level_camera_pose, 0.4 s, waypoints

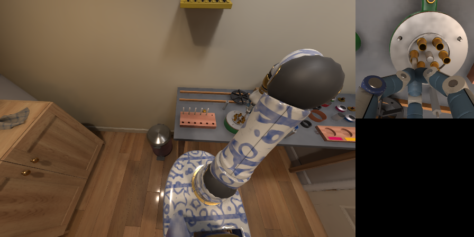R 405 534 413, 0 100 1, -94 0 35, 0, tips 0 -6 147, 6 3 147, -5 3 147. Base. Camera 672, 0 83 56, 100 0 0
R601634353500600501406500535000t500500500i500500500m500500500 B500500500

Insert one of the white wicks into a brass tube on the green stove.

R601636353500600500406500535000t500507497i492496496m509495495
